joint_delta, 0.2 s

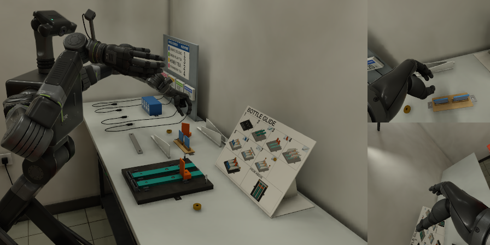R joints 96 58 -44 126 -134 91 -36, 470 -244 547, 83 54 -11, 54 -84 -8, 96, tips 15 -12 123, 21 106 124, 4 106 125, -13 107 122, -28 104 102. L joints 108 81 -112 118 47 -60 100, 488 394 159, 32 -23 -92, -74 -66 -9, 20, tips 15 -29 124, 24 -64 126, 6 -65 126, -10 -40 66, -22 -39 59. Torso joints 314. Base. Camera 688 -1245 721, -12 93 -35, 99 13 2

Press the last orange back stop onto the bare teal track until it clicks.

L471517506506429449659499t500500500i500500500m500500500r500500499l500500500 B500500500
